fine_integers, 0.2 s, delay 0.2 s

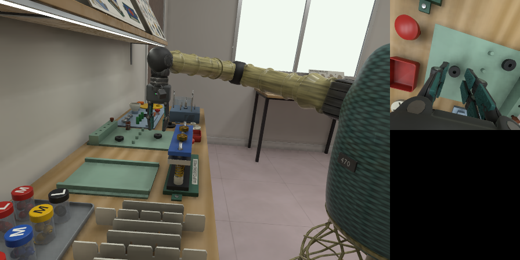R 684 -348 64, 0 0 -100, 100 -8 0, 37. Base. Camera 617 493 315, -8 -95 -30, -100 6 7
68395,-34850,6365,23050,21310,42,3749,0,0,0

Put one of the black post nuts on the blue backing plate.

68382,-34937,6163,23029,21277,51,3749,-3,0,-1
